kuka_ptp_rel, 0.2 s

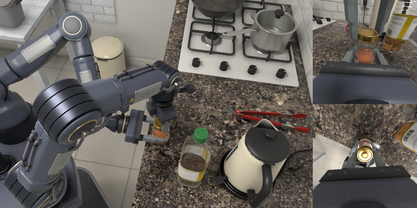R joints -13 24 -8 96 -19 63 -152, 468 -206 104, 0 0 -100, -22 -98 0, 51. L joints -12 74 33 111 0 -65 129, 471 -209 42, 73 -66 -17, -67 -74 0, 59. Torso joints 528. Camera 157 -594 869, 36 48 -80, 81 -58 2

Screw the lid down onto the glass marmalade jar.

R: PTP_REL {A1 0.08, A2 0.11, A3 0.00, A4 0.02, A5 -0.01, A6 -0.15, A7 -0.03}
R: GRIP(41.0)
L: GRIP(49.2)
